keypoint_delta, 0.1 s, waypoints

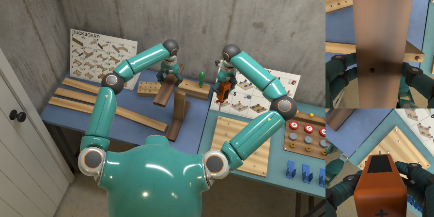R 271 1118 911, 1 100 -2, 86 1 51, 35, tips 0 -25 144, 12 27 146, -12 27 146. L 26 1174 1009, -1 100 0, 93 1 -37, 53, tips 0 35 145, 12 -35 146, -12 -35 146. Base. Camera 1483, -1 81 59, 100 1 0

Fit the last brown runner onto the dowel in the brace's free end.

R500499499513499509488499495t500535483i500468486m500469488 L500501500486500505514500494t500460484i500532490m500532490 B500500500
